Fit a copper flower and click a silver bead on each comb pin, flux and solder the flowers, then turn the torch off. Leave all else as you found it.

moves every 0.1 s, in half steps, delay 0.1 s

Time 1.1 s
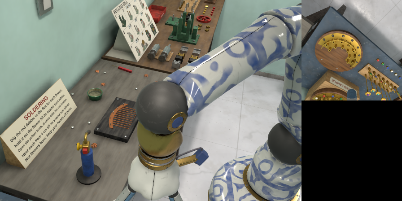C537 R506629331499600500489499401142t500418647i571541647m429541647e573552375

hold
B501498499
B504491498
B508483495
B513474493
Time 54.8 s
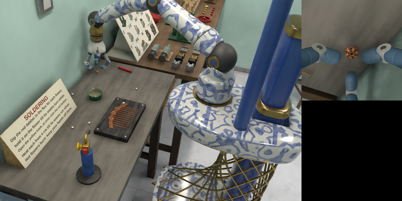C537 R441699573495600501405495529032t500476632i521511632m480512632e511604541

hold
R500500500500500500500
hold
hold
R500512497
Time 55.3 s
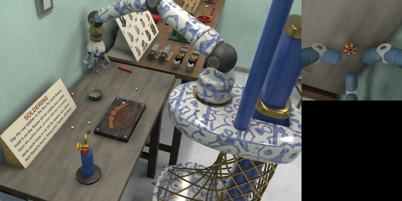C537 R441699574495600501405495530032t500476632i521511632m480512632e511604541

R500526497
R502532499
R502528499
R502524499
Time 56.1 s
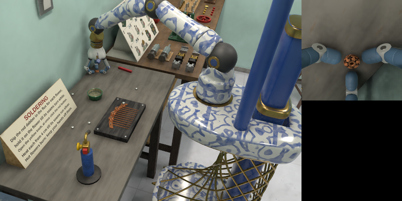C537 R441708573495600501405495530032t500476632i521511632m480512632e510609542

hold
Rt500503501i498499500m502499500
Rt500504501i496498500m504498500
hold
Rt500503500i496498500m504498500
Rt500503500i496498500m504498500
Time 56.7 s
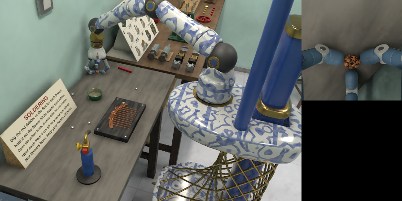C537 R441708573495600501405495530024t500480632i518510632m483510632e510609542

Rt500503501i496498500m504498500
R499502498t500503501i496498500m504498500
Rt500498501i499500500m500499500
Rt500500499i497498498m503498498
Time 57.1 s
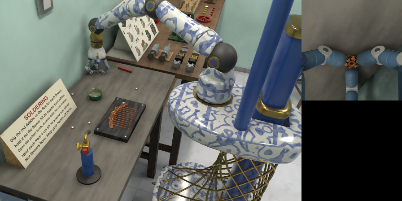C537 R441708573495600502405495530017t500483632i514508633m486508633e510609542

Rt500501499i496498497m504498497
R502500499t500502499
R503490497i496498498m505498498
R505480491500498500500t500503499m504499499
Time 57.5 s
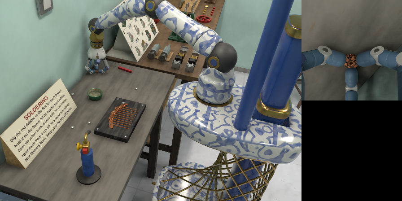C537 R441708573495600502405495530016t500483632i514508632m487507631e510608542

R519476466500494500500
R536482440500488500500
R547486422500486500500
R551486414499484498500i497497498m503497498e528432480
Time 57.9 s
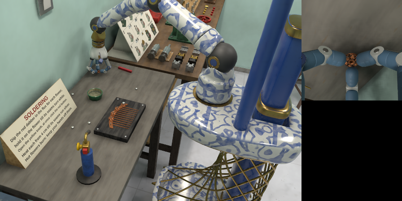C537 R446704564494600502403494524016t500483632i513508632m488508632e514595539

R553486410499482498500
R554488411499482498500
R553488410499482498500
R549488408499482498500
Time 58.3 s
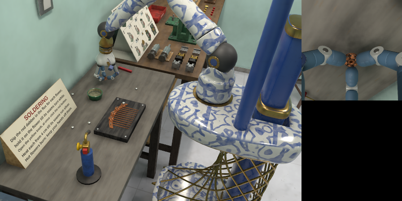C537 R457701545495600501401494511016t500483632i513508632m487507632e519582532

R543488408499482498500
R538488404499482498500
R531488402499484498500
R524488400499482498500
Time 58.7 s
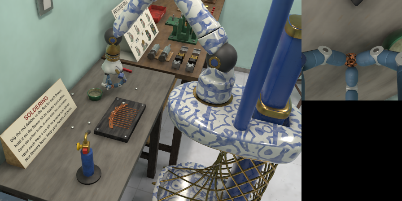C537 R466699525495600501400495498016t500483632i514507632m487507632e521573522

R517488401499482498500
R511488397497482500500
R506490397497482500500
R503490399500482500500
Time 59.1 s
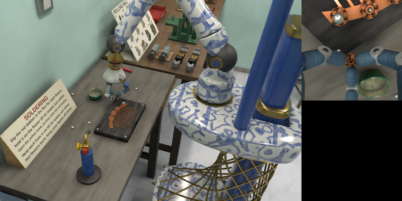C537 R469696503494600499401494485016t500483632i514507632m487507632e520569511

R501490398500484500500e490496456
R499488398500484500500
R498488403499484498500
R499490410499484498500
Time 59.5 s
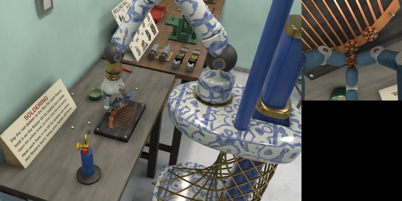C537 R469694481495600499404495473016t500483632i514507632m487507632e518569501

R500494430500488500500
R500496456498492501500
R501496476
Rt500504498m502497498
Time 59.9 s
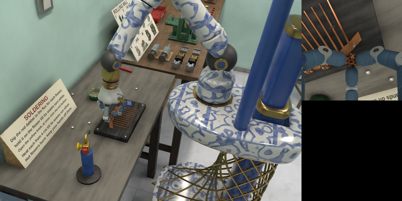C537 R469693468495600498406495465016t500483632i514507632m487507632e517569496

R500500500
hold
hold
hold
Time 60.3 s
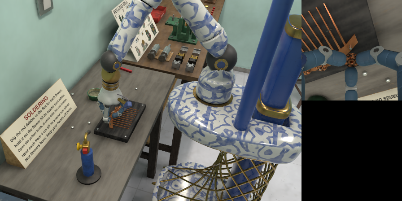C537 R469693468495600498406494465016t500483632i514507632m487507632e517569497

R503516497
R506530498
R504532499
R502526499
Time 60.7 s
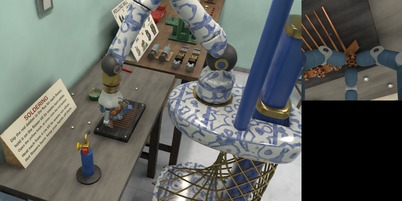C537 R469698467495600498406495465016t500483632i514507632m487507632e514571495

R502522499
R500518500
R500510500t500503497i498497498
hold
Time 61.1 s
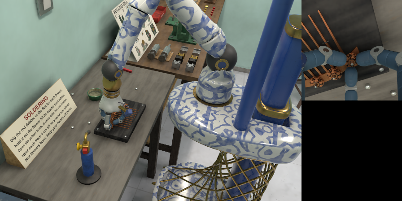C537 R469701467495600498406494466016t500483632i514507632m486506632e512573494

hold
Rt500502499i498499499m502499499
Rt500500501i499501500m501500500
Rt500499501i500501500m499501500
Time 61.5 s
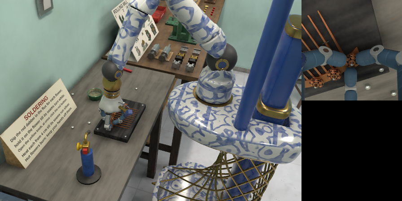C537 R469701467495600498406494465016t500483631i515506632m486506633e512573494

Rt500498500i501502500m498501500
Rt500497500i502502500m497502500
Rt500496500i503502500m497502500
Rt500495500i505504500m495504500
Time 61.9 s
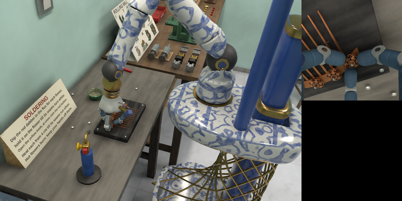C537 R469702467495600498406494465022t500480632i516508632m483508632e512573494

hold
Rt500498501m497503500
Rt500499501i502501501
R498488501
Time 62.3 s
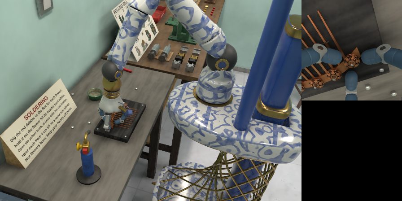C537 R469702467495600498406494466031t500476633i520512632m480511632e512573494

R497466503502498499500
R474460509502486499500
R436474519502468496500
R406494528502456493500
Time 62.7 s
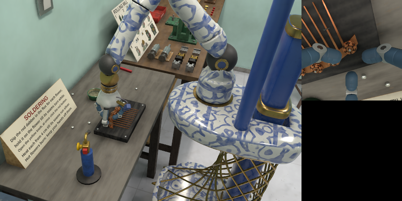C537 R463695469496600499411496455032t500476633i521512633m479512632e512573498

R400504530502452493500
R422514525502462496500
R456526516502478499500
R483526504501490502500
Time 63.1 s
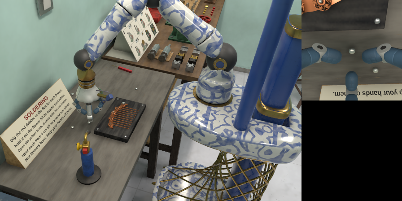C537 R448697474501600500425501434032t500476633i521512633m479512633e504583504

hold
R500502500
hold
hold
R502512499
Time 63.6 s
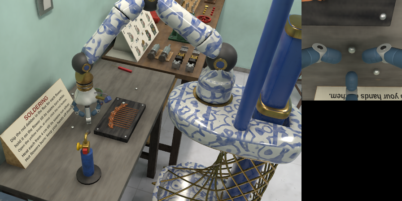C537 R446700475500600500427500432032t500476633i521512633m479512633e502586504

R503524500e491516505
R503532500
R500530500
R502524499
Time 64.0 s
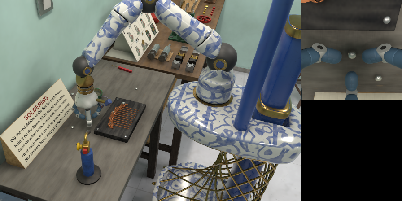C537 R447705475500600500427500432032t500476633i521512633m479512633e500590504

R500518500
hold
R500502500
hold
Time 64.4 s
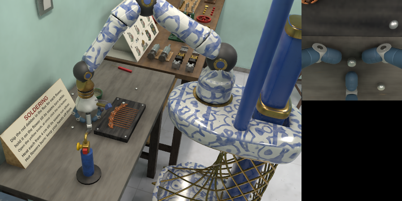C537 R447708475500600500427500432032t500476633i521512633m479512632e499591504

hold
Rt500506500i495498500m504498500
hold
Rt500505500i496498500m504498500
Rt500503500i496497500m504498500
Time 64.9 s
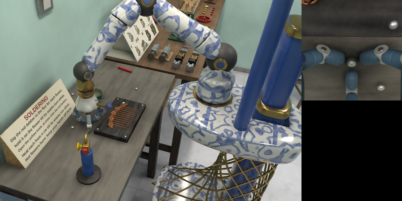C537 R447708475500600500427500432024t500481633i517510633m482510632e499591504

Rt500503500i496497500m504498500
Rt500503500i496497500m504498500
Rt500504500i496498500m504498500
Rt500504500i496498500m504498500
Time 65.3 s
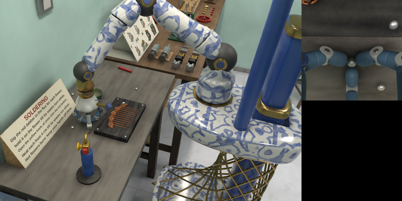C537 R447708475500600500427500432013t500486633i512507633m487508632e499591504

Rt500504500i496498500m504497500
Rt500505500i496498500m504497500
Rt500502498i497498498m502498498
Rt500505495i492495493m508496493
Rt500508492i487492488m512493489
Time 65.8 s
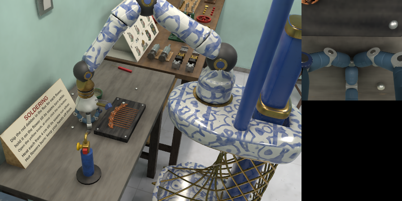C537 R447708475500600500427500432007t500489632i510505632m490506632e499591504

Rt500509494m513493490
R500494500t500509494i487493489
R500482500
R503464503
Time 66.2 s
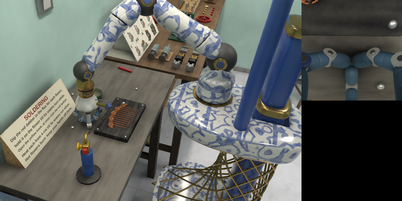C537 R447707475500600500427500432007t500489632i510505632m490505632e499591504

R507442505500496500500
R521438513500482500500
R545454530500462500500
R564474543499448498500
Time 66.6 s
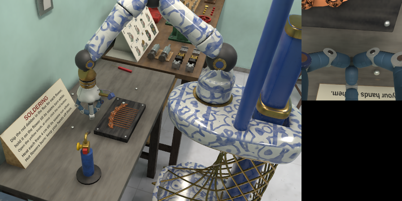C537 R452695478500600500437500422007t500489632i510505632m490505632e507581507

R573486548499440498500
R572492547499440498500
R568494545500442500500
R557496538500452500500
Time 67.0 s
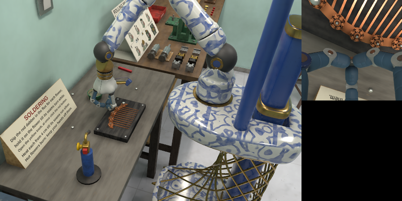C537 R465693487500600500471500404007t500489632i510505632m490505632e515575515

R543496527499464498500
R524498517499480498500
R511500507
R503500503502498499500
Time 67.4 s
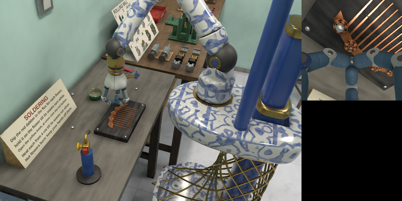C537 R473693492499600500493500400006t500489632i510505632m490505632e522572520

R500500500
hold
R501506502
R504516502
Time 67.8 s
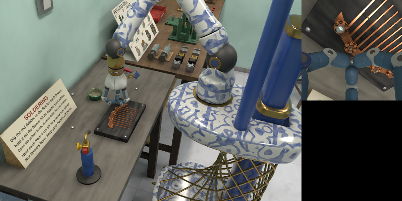C537 R473693492500600500494500400006t500489632i510505632m490505632e522572520

R504524502
R504526502e486516509
R503522503e489514509
R501518502e490510503
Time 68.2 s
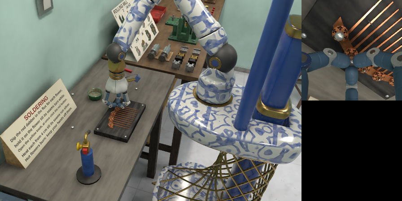C537 R474698493500600500494500400006t500489632i510505632m490505632e519575521

R500510500e494504499
Re497500500
hold
hold
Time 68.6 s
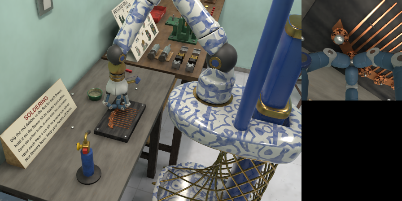C537 R474699493500600500494500400007t500489632i510505632m490505632e518575521

hold
R500510500t500512492i483490485m516492487
R500516500t500512491i482490484m517491486
R500522500
R500526500t500513491m517490486
hold
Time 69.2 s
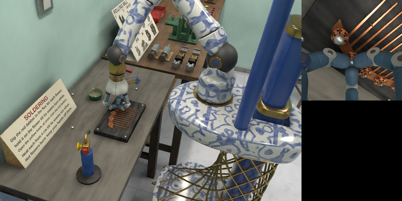C537 R474700493499600501494501400007t500488631i510505631m490506631e517576521

hold
R502514499
R503506500
R503500500
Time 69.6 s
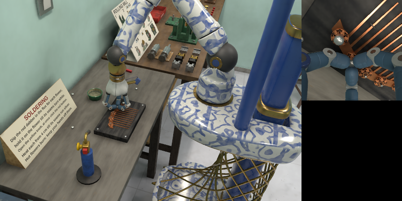C537 R474700493500600501494501400007t500489631i510505631m490506630e518575521

R500496500
R500496500
hold
hold
Rt500507495i490495492m509495493
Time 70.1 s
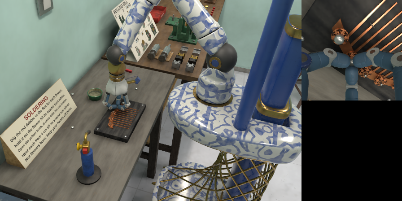C537 R474700493500600500494500400006t500489632i510505632m490505632e518575521

Rt500500499i499500500m501500500
Rt500499500i501500500m499500500
Rt500498500i502501500m498501500
Rt500497500i502501500m498501500
Rt500497500i503502500m497502500
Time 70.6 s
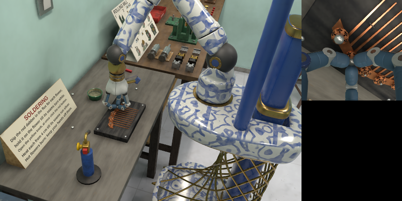C537 R474699493500600500494500400009t500487632i511506633m489506632e518575521

Rt500494500i506504500m495503500
Rm495503500
hold
hold
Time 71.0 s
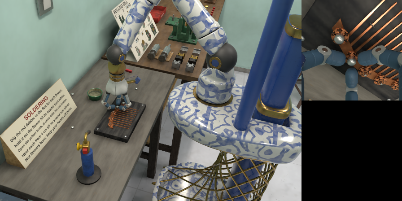C537 R474699493500600500494500400022t500481632i516509633m484509632e518575521

R500486500t500499501m499501501
R500466500
R480462488
R446478466500496500500
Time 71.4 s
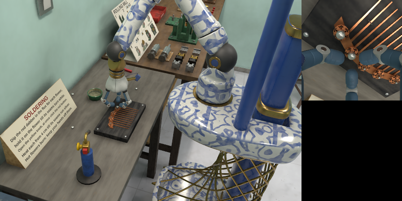C537 R473694492500600500494500400024t500480633i517510633m483510633e521573520

R417498449499494498500
R406512443499494498500
R405518444500492500500
R405520444500492503500
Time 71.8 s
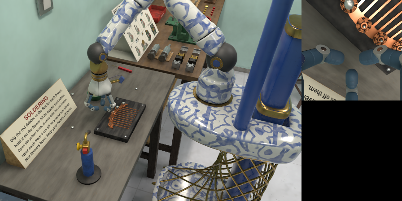C537 R454695480501600500499500400024t500480633i517510633m483510633e508584516

R407520444500494503500
R411518446500494503500
R423516454500494503500
R444512466
